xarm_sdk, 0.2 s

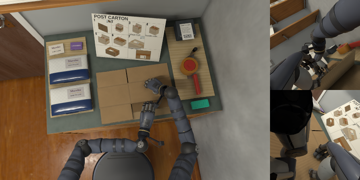R 630 -225 826, 3 1 -100, 70 72 3, 39, tips 13 23 124, 20 78 125, 4 76 125, -12 77 122, -28 79 109. L 501 -213 911, 68 -20 -70, -68 19 -71, 37, tips 14 -26 123, 21 -78 125, 4 -78 125, -12 -78 122, -28 -80 110. Base. Camera 352 -105 2034, 23 -1 -97, -4 -100 0
right.set_servo_cartesian([630.0, -224.8, 826.5, 178.5, 0.8, 135.9])
right.set_gripper_position(345)
right.move_thumb(12.9, 22.8, 123.6)
right.move_index(19.7, 77.9, 124.8)
right.move_middle(4.1, 75.7, 125.1)
right.move_ring(-12.2, 76.8, 122.0)
right.move_little(-27.7, 78.6, 109.4)
left.set_servo_cartesian([501.2, -213.4, 910.9, -134.8, -0.3, -105.7])
left.set_gripper_position(331)
left.move_thumb(13.9, -25.5, 122.9)
left.move_index(21.0, -77.7, 125.2)
left.move_middle(4.1, -78.1, 125.1)
left.move_ring(-12.4, -78.4, 121.7)
left.move_little(-27.5, -80.4, 109.5)
base.move(0.0, 0.0, 0.0)

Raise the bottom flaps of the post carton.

right.set_servo_cartesian([627.4, -225.6, 811.3, 179.9, 0.2, 136.3])
right.set_gripper_position(374)
right.move_thumb(15.3, 19.1, 123.9)
right.move_index(21.0, 75.4, 125.0)
right.move_middle(4.1, 75.3, 125.1)
right.move_ring(-12.2, 76.7, 122.0)
right.move_little(-27.1, 79.2, 109.4)
left.set_servo_cartesian([521.2, -212.0, 908.5, -142.4, -0.1, -105.7])
left.set_gripper_position(275)
left.move_thumb(10.4, -30.9, 121.8)
left.move_index(21.0, -78.1, 125.2)
left.move_ring(-12.4, -78.3, 121.7)
left.move_little(-27.5, -80.3, 109.5)
